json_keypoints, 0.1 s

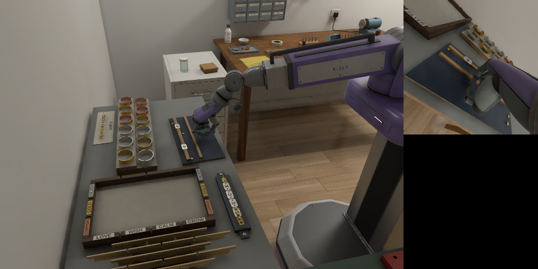R 669 -82 22, 0 0 -100, 100 9 0, 0, tips 17 38 104, 20 54 103, 7 34 79, -8 30 72, -18 31 64. Base. Camera 808 822 652, -12 -82 -56, -99 15 -1
{"arm": {"points": [668.7, -82.2, 142.0, 658.8, -83.1, 22.0, 678.7, -81.3, 22.0], "thumb": [17.4, 37.8, 104.3], "index": [19.8, 54.5, 103.3], "middle": [6.8, 34.0, 79.2], "ring": [-8.0, 29.6, 71.6], "little": [-17.5, 31.4, 64.1]}, "base": [0.0, 0.0, 0.000]}

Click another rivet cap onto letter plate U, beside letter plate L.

{"arm": {"points": [668.9, -77.8, 146.2, 659.0, -78.7, 26.2, 679.0, -76.9, 26.2], "thumb": [18.1, 39.9, 103.1], "index": [20.5, 52.1, 102.1], "middle": [6.7, 33.8, 80.0], "ring": [-8.2, 29.5, 70.9], "little": [-16.9, 31.6, 64.6]}, "base": [0.1, 0.1, 0.000]}
